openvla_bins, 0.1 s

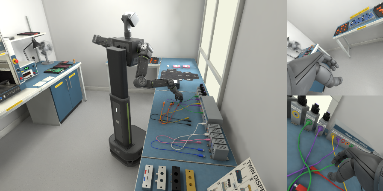R 336 45 1670, 5 85 53, 88 22 -42, 25, tips 12 21 105, 20 58 105, 5 58 105, -8 33 55, -18 32 50. L -352 -470 2342, 9 86 50, 52 39 -76, 26, tips 13 -20 104, 20 -59 106, 5 -59 105, -8 -34 56, -18 -33 50. Base. Camera 1698, -1 -89 -46

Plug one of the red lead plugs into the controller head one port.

125 137 130 129 127 127 34 129 134 126 128 125 127 128 125 127 128 128 127 128 128 128 128 128 128 128 128 128 82 128 128 128 128 128 128 128 128 128 128 128 128 128 128 128 128 128 128
